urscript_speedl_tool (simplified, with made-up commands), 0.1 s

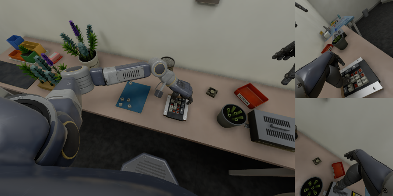R 442 305 299, 0 100 0, 30 0 95, 96, tips 15 -12 123, 21 106 124, 4 106 125, -13 107 122, -28 104 102. L 172 550 309, 15 99 -4, -95 16 28, 26, tips 15 -18 124, 15 -75 125, 7 -43 74, -10 -40 66, -22 -39 60. Base. Head 17 59. Camera 1468, 0 86 52, 100 0 0

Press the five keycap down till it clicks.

right: speedl(in_tool([0.000, 0.000, 0.000, 0.00, 0.00, 0.00]), a=5)
right: rq_move(0)
right: set_thumb([0.000, 0.000, 0.000])
right: set_index([0.000, 0.000, 0.000])
right: set_middle([0.000, 0.000, 0.000])
right: set_ring([0.000, 0.000, 0.000])
right: set_little([0.000, 0.000, 0.000])
left: speedl(in_tool([0.000, 0.000, 0.000, 0.00, 0.00, 0.00]), a=5)
left: rq_move(186)
left: set_thumb([0.000, 0.000, 0.000])
left: set_index([0.000, 0.000, 0.000])
left: set_middle([0.000, 0.000, 0.000])
left: set_ring([0.000, 0.000, 0.000])
left: set_little([0.000, 0.000, 0.000])
set_base([0.000, 0.000, 0.00])
set_head([0.00, 0.00])
